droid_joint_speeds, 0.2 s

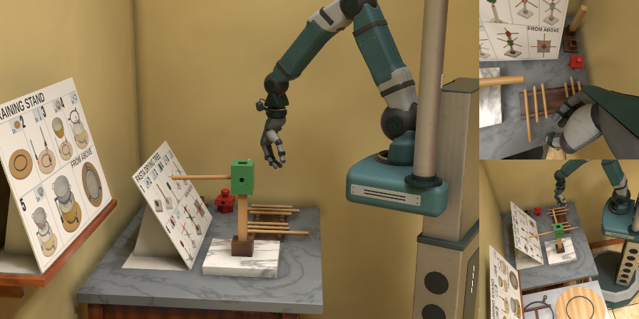R joints 4 19 120 42 20, 438 0 231, -56 24 -79, 72 -32 -61, 21, tips 15 29 124, 22 64 125, 4 65 126. Torso joints 695. Base. Camera -518 1695 754, 53 -81 -26, -84 -54 0

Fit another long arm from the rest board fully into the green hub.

[0.54, 0.48, 0.00, -0.49, 0.38, 0.79, 0.000, 0.000, 0.000, 0.000, 0.000, 0.000, 0.000, 0.000, 0.000, 0.000, 0.000, 0.000, 0.00]
